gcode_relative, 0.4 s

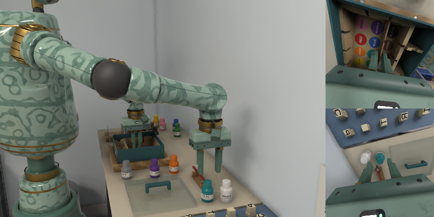R 517 -415 907, -1 -1 -100, -100 0 1, 42. L 370 -22 853, 0 0 -100, -100 0 0, 12. Base. Camera 181 -1192 1299, 24 94 -24, 97 -25 -2

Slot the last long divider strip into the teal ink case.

T2 G91 G1 X0.9 Y17.8 Z57.4
